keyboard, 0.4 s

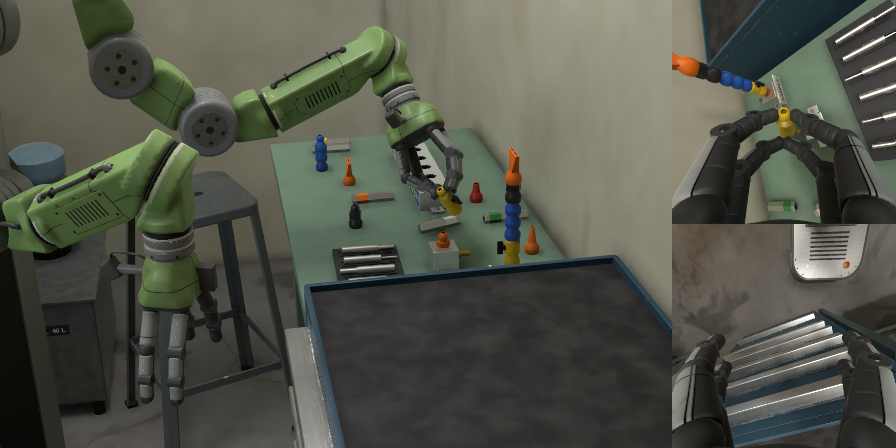R -220 707 1189, 0 100 0, 22 0 98, 126, tips 18 -74 147, 18 74 147, -18 74 147, -18 -74 147. L 144 696 1686, 38 75 -54, -81 55 19, 10, tips 18 13 146, 18 -13 146, -18 -5 145, -18 5 145. Base. Camera 835, -2 41 91, 100 5 0

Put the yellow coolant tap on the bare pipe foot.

L> a1 f5 w12 k15 q9 j15 x10
